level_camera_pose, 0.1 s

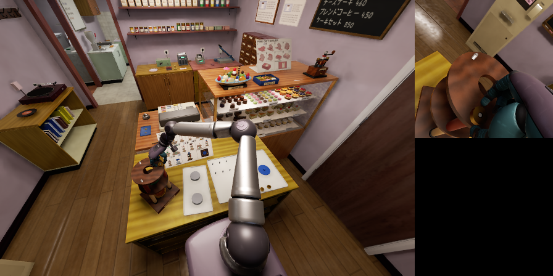R -269 654 462, 0 100 0, -89 0 -46, 20, tips 15 22 124, 15 72 125, 6 43 74, -10 40 66, -21 39 60. Base. Camera 978, 0 70 72, 100 0 0
R433664365500600500411500454020t500500500i500500500m500500500r500500500l500500500 B500500500

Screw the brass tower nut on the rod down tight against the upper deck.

R433664366500600499411500454017t500504500i500496500
